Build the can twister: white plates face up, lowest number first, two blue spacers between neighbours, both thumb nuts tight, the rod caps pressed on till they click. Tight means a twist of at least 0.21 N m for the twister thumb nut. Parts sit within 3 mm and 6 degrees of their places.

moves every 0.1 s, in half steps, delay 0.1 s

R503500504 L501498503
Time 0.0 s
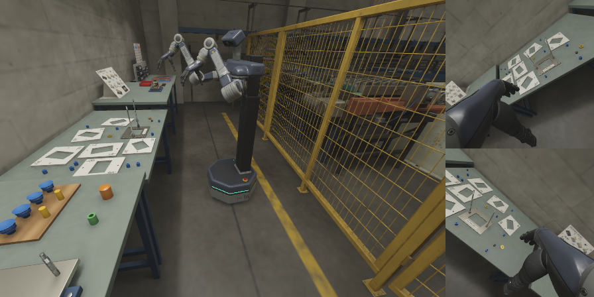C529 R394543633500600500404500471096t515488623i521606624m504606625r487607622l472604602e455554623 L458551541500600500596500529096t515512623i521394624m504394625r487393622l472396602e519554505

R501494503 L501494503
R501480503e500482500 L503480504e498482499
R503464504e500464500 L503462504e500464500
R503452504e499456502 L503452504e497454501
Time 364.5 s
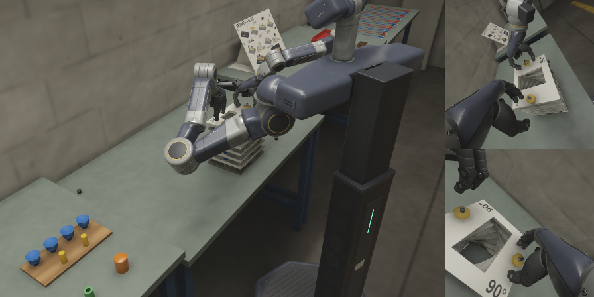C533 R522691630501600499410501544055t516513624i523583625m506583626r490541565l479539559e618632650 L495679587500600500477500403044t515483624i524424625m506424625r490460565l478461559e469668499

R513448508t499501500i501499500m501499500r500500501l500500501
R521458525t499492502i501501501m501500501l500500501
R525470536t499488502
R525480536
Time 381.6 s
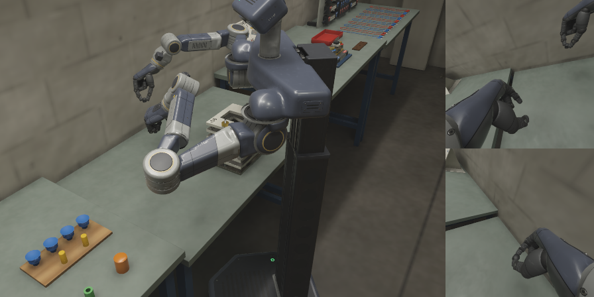C533 R420674614499597474400500505004t516534624i516560625m506545562r490543556l478542551e514632669 L446673546504597526599500484017t515475624i515431626m506456574r490460566l479461560e462650456

R511498507498500501500 B473479467
B466474458
Rt500506498i501494498 B460470451
Rt500503499i500497499m500500502r500499501l501499501 B455467444
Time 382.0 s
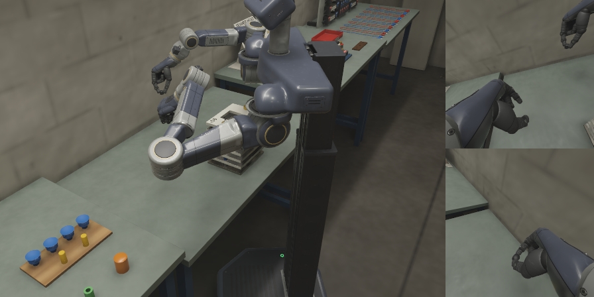C533 R439674635497597474401500515004t516534624i516560625m506545562r490543556l478542551e538632681 L458673566507596525597500474017t515475624i515431626m506456574r490460566l479461560e464650474

R502498499m500499503r500499503l501499502 L501500497 B451465439
Rm500499504r500499503l501499502 B448463436
Rl500499502 B446461434
B446460433
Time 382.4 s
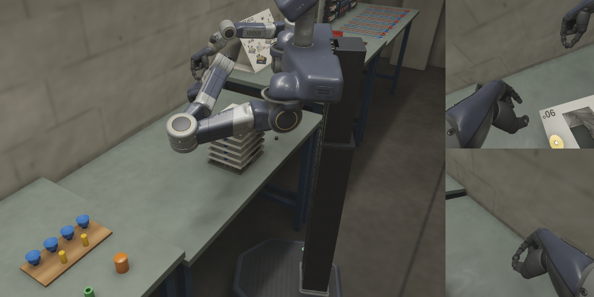C533 R477675670492596475406501533004t516533624i515560625m506544565r490542558l479541553e583632696 L483673598511597523590500457017t515475624i515431626m506456574r490460566l479461560e473650506

B446461434
B448463437
B452465441
B457468446
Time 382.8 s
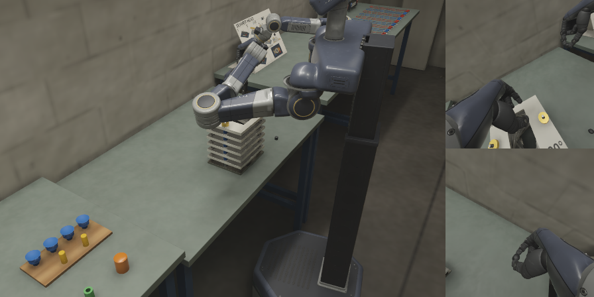C533 R521675697487596477413500549004t516533624i515560625m507544567r490542559l478540554e635632704 L514673625515597521581500442017t515475624i515431626m506456574r490460566l479461560e490650540

B462472452
Rm500500501r500499501l501500501 B468476460
B475481469
B483486478
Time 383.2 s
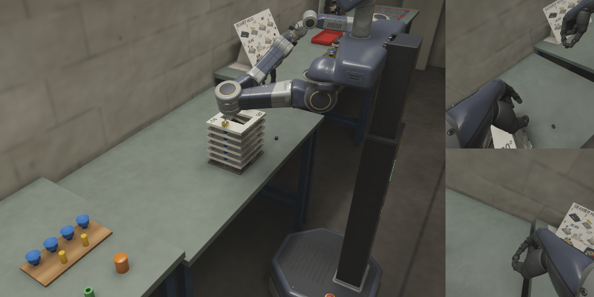C533 R567674714483596479423500564004t516533624i515560625m507544567r490542559l478540554e674632703 L548673645518597518570500428017t515475624i515431626m506456574r490460566l479461560e506650561

B491492488
hold
hold
hold
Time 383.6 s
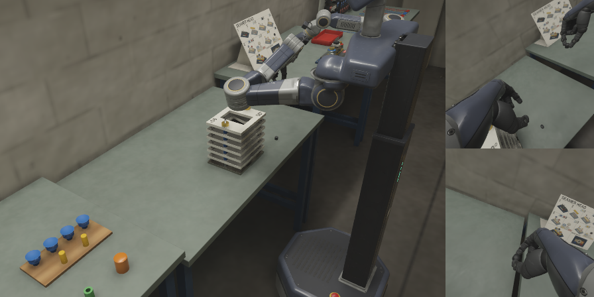C533 R579674718482596480426500567004t516533624i515560625m507544567r490541560l479540555e685632701 L557673649519597517567500426017t515475624i515431626m506456574r490460566l479461560e511650567

hold
hold
hold
hold
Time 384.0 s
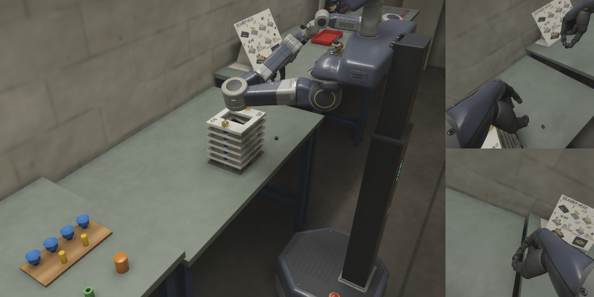C533 R578674717483597480426500567004t516533624i515560625m507544567r490541560l479540555e685632701 L556673649520597517567500426017t515475624i515431626m506456574r490460566l479461560e511650568

hold
Rt499503499i501496499
hold
L503508497
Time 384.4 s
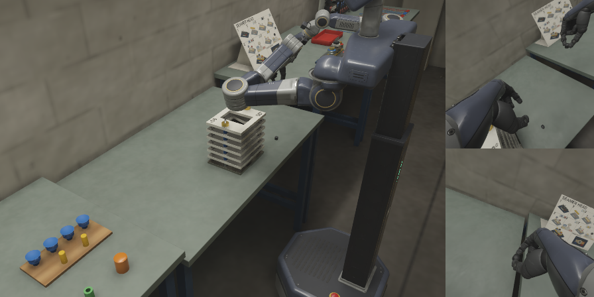C533 R578674717483596480426500567004t516533624i516560625m507544567r490541560l479540555e685632701 L556673649519597517567500426017t515475624i515431626m506456574r490460566l479461560e511650568

L503528497
L501552497
L499576496e503542478
L501596496e508552474
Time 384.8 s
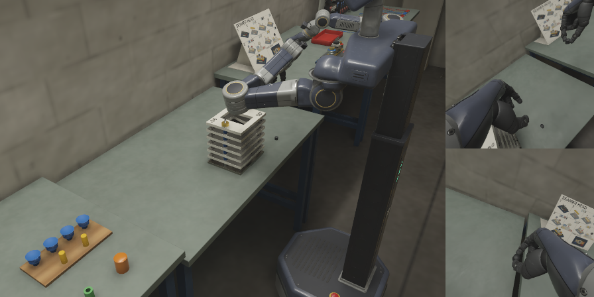C533 R578674718483596480426500567004t515533624i516560625m507544567r490541560l479540555e685632701 L556680649519597517567500426017t515475624i515431626m506456574r490460566l479461560e511654566

Rt500504499i500495498 L503610495e511560469
Rt501505499l500500499 L503620495e517564469
Rr500501499 L501622496e518562466
Ri501495499m500500499 L503614497e520556472
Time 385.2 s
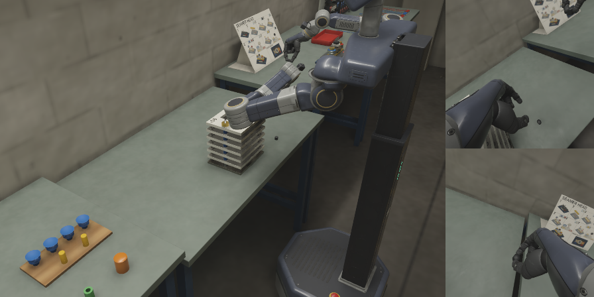C533 R578674717483596480426500567004t515533624i516560625m507544567r490541560l479540555e685632701 L556704648520597517567500425017t515475624i515431626m506456574r490460566l479461560e514667560

L503600497e520548478
L501580496e518536483
L501556496e513524489
L499534498e508514493
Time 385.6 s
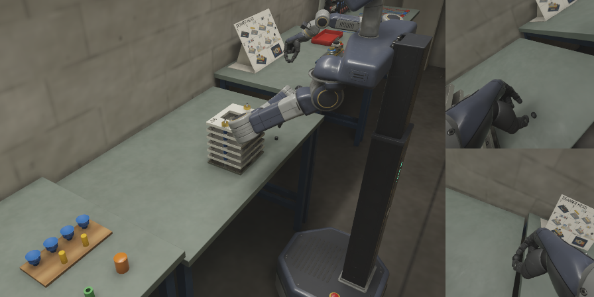C533 R578674717483596480426500567004t515533624i516560625m507544567r490542559l478540554e685632701 L557726648519597517567500425017t515475624i515431626m506456574r490460566l479461560e518678555

L499516498e503506497
hold
L501500497
hold
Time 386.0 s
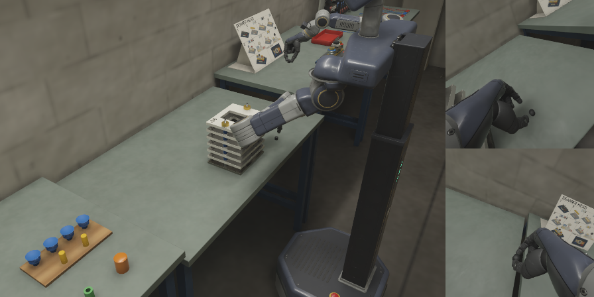C533 R578674717483596480426500567004t515533624i516560625m507544566r490542559l478540554e685632701 L557731648519597517567500426017t515475624i515431626m506456574r490460566l479461560e519680554

hold
L503514501
L506530504
L510538505
L508538506
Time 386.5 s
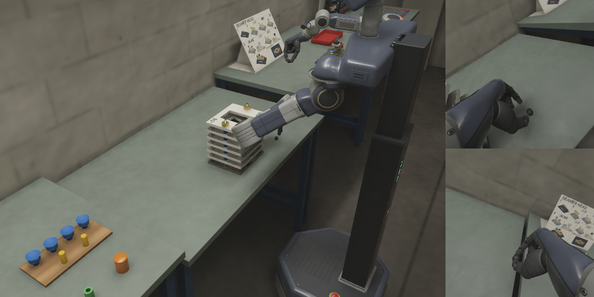C533 R578674717483596480426500567004t515533624i516560625m507544566r490542559l478540554e685632701 L557736649519597517567500426017t515475624i515431626m506456574r490460566l479461560e520682555

L508534504e508514506
L507526502e506508506
L504516501
L502508499
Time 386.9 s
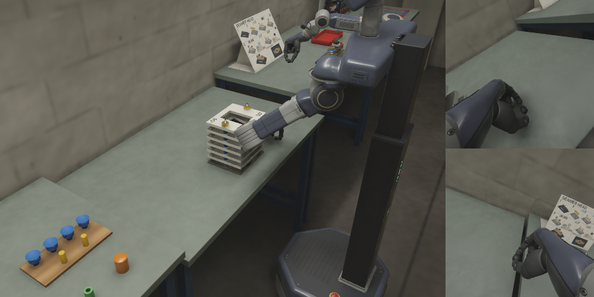C533 R578674718483597480426500567004t515533624i516560625m507544566r490542559l478540554e685632701 L559743650519597517567500426017t515475624i515431626m506456574r490460566l479461560e523685556

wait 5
L499498498
hold
hold
hold
Lt500494500i500506500
hold
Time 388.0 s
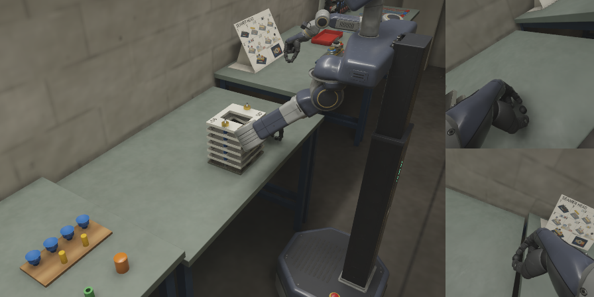C533 R578674717483596480426500567004t515533624i516560625m507544566r490542559l478540554e685632701 L559743651519597517567500426017t515475624i515431626m506456574r490460566l479461560e523685556

Lt500495500i500506500
Lt500496500i501507500
Lt500496500i501506500
Lt500496500i501507500
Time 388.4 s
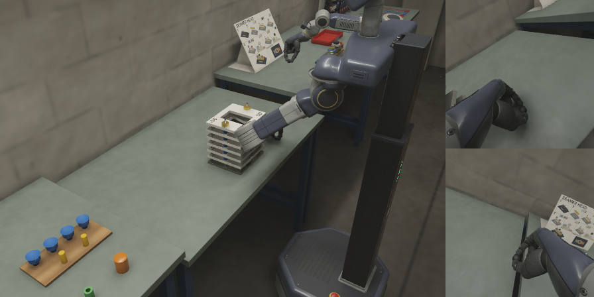C533 R578674717483596480426500567004t515533624i516560625m507544566r490542559l478540554e685632701 L559743651519597517567500426007t515469624i516438626m506456574r490460566l479461560e523685556

Lt500497499i500504499
Rt502505499 Lt501493498i501508497m500500498r500500498l500500498
Lt501489496i502511495m500500497r500500497
Li502510496m500500497l501500497
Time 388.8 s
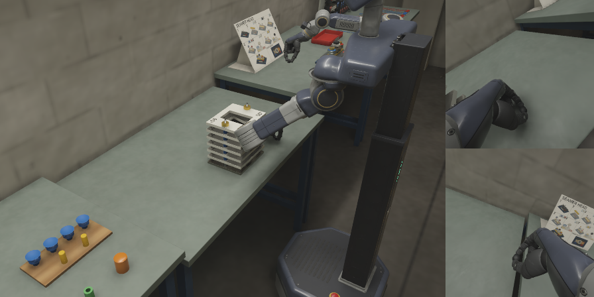C533 R578674717483596480426500567004t515533624i516560625m507544566r490542559l478540554e685632701 L559743651519597517567500426005t515468625i516441626m506456574r490460566l479461560e523685556

L502488499t501488497i502511497m500500497r500500497
L501470497t501489497i501511497m500500497r500500497l501499497
L499456496m500500497
L496446495m500500497r500500497l500500498e485476505
